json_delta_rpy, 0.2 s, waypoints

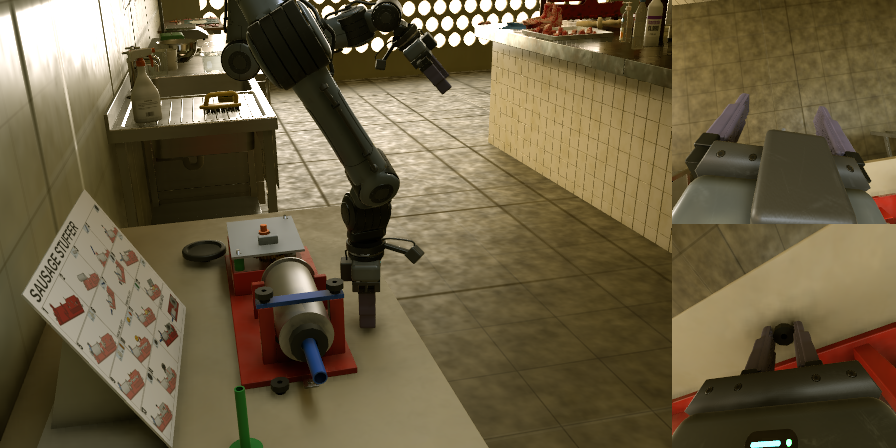R 288 -294 20, 0 0 -100, 0 -100 0, 29. L 466 275 347, 64 6 -77, -3 -99 -10, 94. Base. Camera 320 -1405 643, -7 93 -37, 100 6 -4

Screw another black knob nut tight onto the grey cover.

{"right": {"position": {"x": -4.2, "y": 7.6, "z": 23.5}, "rotation": {"roll": -0.3, "pitch": 0.1, "yaw": -0.4}, "grip": 0.16}, "left": {"position": {"x": 0.1, "y": 0.3, "z": -0.2}}}
